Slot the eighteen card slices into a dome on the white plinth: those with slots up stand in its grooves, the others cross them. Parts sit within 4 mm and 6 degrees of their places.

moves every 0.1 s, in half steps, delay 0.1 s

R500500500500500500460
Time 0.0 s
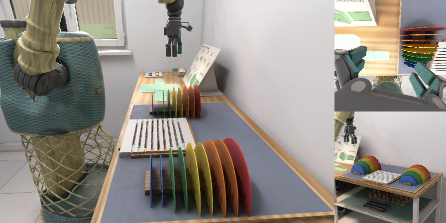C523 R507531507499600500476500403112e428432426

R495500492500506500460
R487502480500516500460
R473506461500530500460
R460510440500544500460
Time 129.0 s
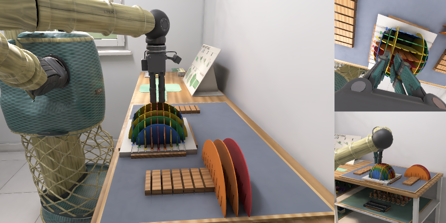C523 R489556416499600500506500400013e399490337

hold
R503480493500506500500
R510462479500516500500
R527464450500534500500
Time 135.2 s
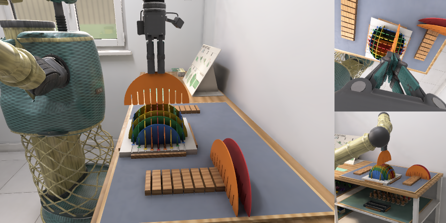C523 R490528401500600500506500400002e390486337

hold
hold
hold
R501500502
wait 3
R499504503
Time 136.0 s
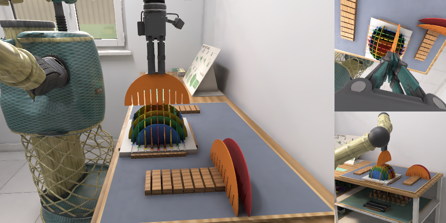C523 R490528401500600500506500400002e390486337

R499510503
R501520502
R500528500
R499538498
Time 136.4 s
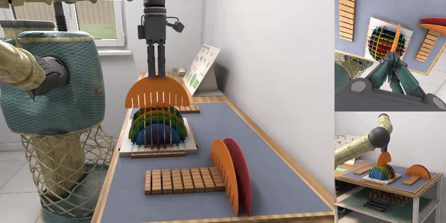C523 R490531402500600499506499400002e390487336

R499544498e501524490
R502546499
R500546500
R498544501
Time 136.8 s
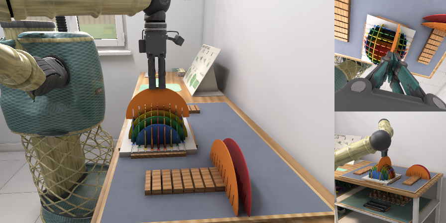C523 R490541401500600500506500400002e391491335

R500544500
R500544500
R501544502
R501532502e505518492
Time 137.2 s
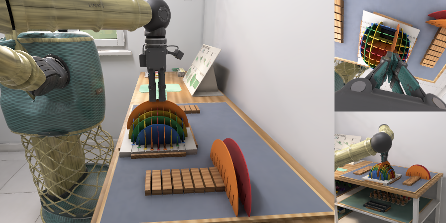C523 R490551401500600500506500400002e391494334

R498518501e504514495
R498508501
hold
hold
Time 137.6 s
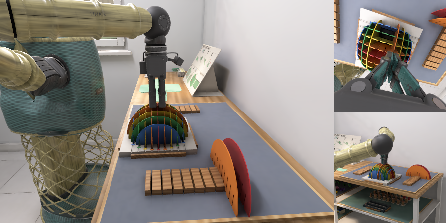C523 R490555401500600500506500400002e391496333

R501500502500500500510
R500500500500500500507
hold
hold
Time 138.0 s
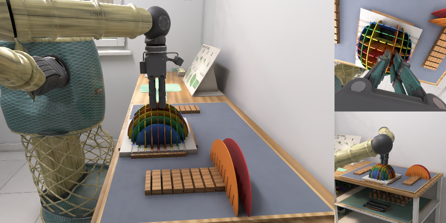C523 R490555401500600500506500400013e391496333

R501500502
hold
hold
hold
hold
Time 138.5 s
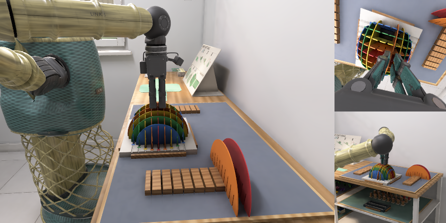C523 R490555401500600500506500400013e391496333

hold
hold
R500502500
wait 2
R506482494500506500500
R514464484500514500500
R533464462500534500500
R550478440500554500500e510492505
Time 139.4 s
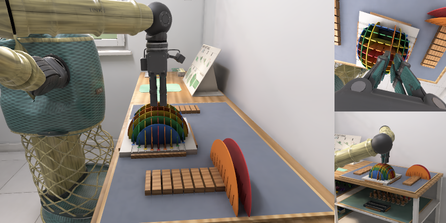C523 R492551399500600500501500400013e391495333

R559492429500564500500e516496506
R560498426500564500500e520494509
R561498428499564498500e523490509
R561498428497566499500e525490510
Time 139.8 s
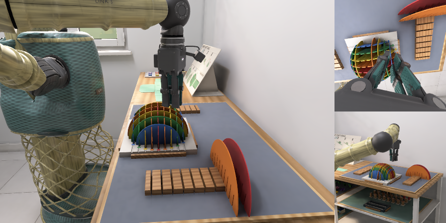C523 R502549387499600501464500407013e394493335

R559504429497564499500
R560506426499564498500
R560506426499564498500
R559508429499564498500e540496515
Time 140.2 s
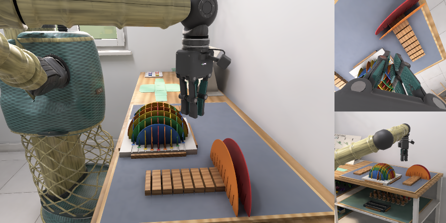C523 R516549369499600501421500439013e401491337

R559512432497562499500e542502514
R552518436497558499500
R541522453499544498500
R527526468499528498500
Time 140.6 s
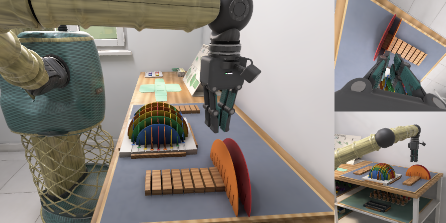C523 R529552354499600501402499480013e409491341

R515522486499514498500
R503514498
R499506503
hold
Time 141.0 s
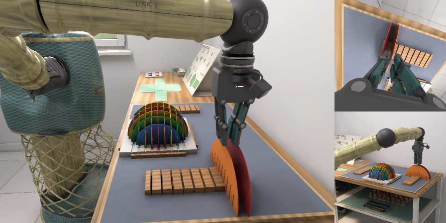C523 R532557349499600501400499494013e413491342

hold
R497512499
R496520498500502500500
R499520498
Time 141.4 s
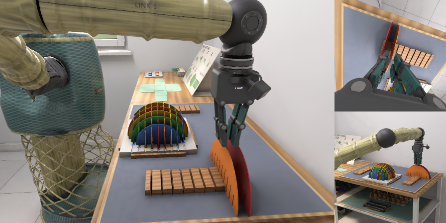C523 R532558349500600500400500494013e412492341

R500512500
R499506503
R499502503e501508497
hold
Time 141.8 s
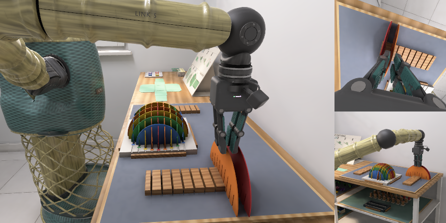C523 R532561349500600501400500494013e412493341

hold
hold
R499498503500500500487
hold
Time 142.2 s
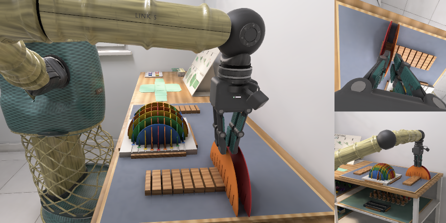C523 R532561349500600501400500494013e412494340

hold
hold
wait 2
R500472500
R499440503498498501500
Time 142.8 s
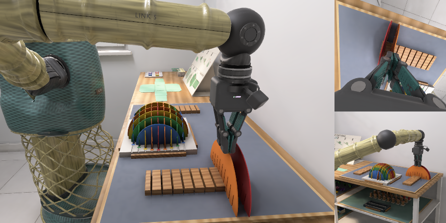C523 R532561349500600501400500494002e412494341

R493408512498494501500e490470511
R485392524500486500500e485468510
R470396543500468500500e475468506
R456408566500452500500e468472502
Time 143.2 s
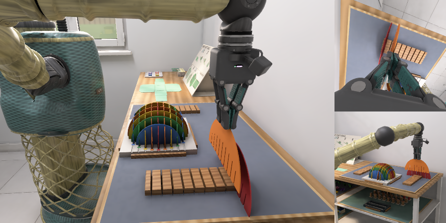C523 R531544351500600500401500489002e410488343

R447428581500444500500e463478498
R443444586500440500500e466486495
R442460587499438503500e470492493
R443470589501436502500e474496493
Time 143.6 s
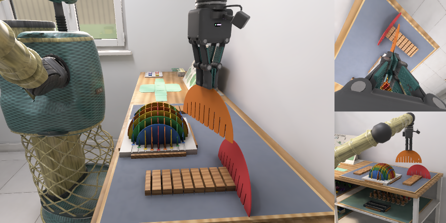C523 R520527367501600499412500452002e403483342

R443480589501436502500e477500493
R443486589501438502500e482502495
R443492589501438502500e484502494
R441498590501436502500e488502496
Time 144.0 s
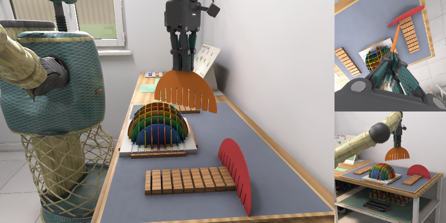C523 R508522386501600499444500417002e397482341

R440504588501436502500e491504496
R443506586501438502500e496504498
R455508571501448502500e502504499
R468514551501460502500
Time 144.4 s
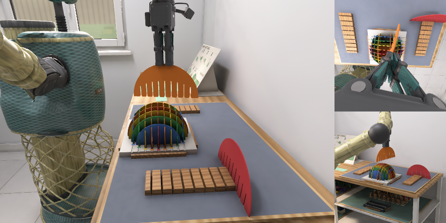C523 R495522404501600499488499401002e395483340

R481522529501478502500
R490526514
R497520507
R499512503
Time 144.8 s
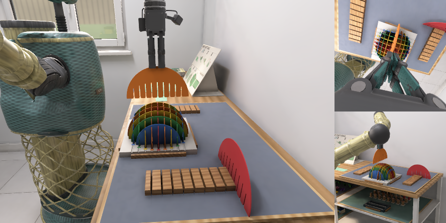C523 R490526411500600499506499400002e395484339

R498506501
R500504500
hold
hold
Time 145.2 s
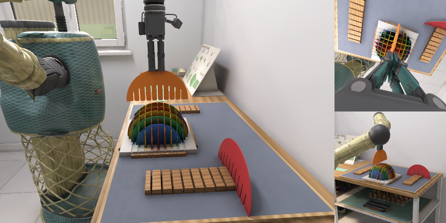C523 R490528412500600499506499400002e395484339

hold
hold
hold
R499504503501498502500
R499510503502498503500
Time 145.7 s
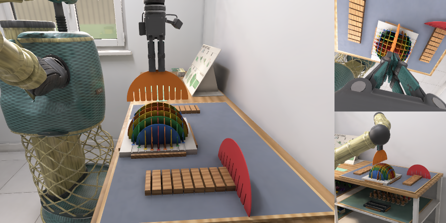C523 R490528412500600499506499400002e395484339

R500520500
R500528500
R500536500e505516492
R500542500e506520491
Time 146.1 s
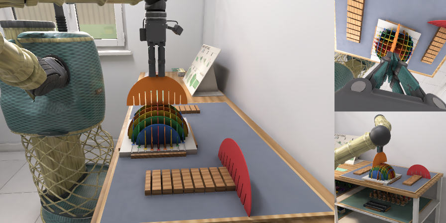C523 R490533411499600500507500400002e395485339

R500546500e505518492
R500546500e503516493
R498544501500500500500e504516495
R500544500e506518494
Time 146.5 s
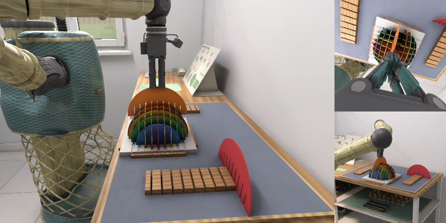C523 R490542411499600500507500400002e396489337

R500544500
R500542500
R501532502
R499518503
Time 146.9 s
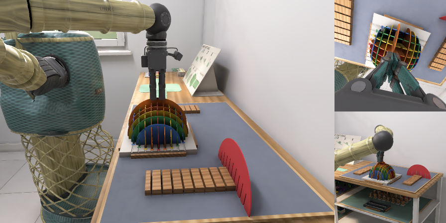C523 R490553411498600500507500400002e397493335

R498508501
hold
hold
hold
R501498502498500501510
